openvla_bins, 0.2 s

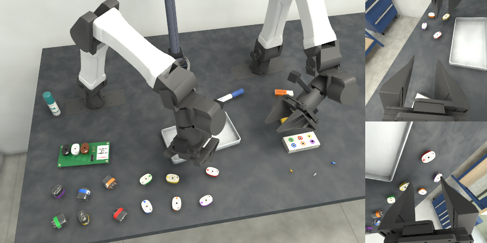R 52 91 832, 14 82 56, 86 19 -48, 56. L 245 7 833, -64 76 10, -44 -47 77, 46. Camera 820, -1 -58 -81

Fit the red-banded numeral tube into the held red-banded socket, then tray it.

151 134 135 123 105 132 190 117 133 125 130 131 135 158
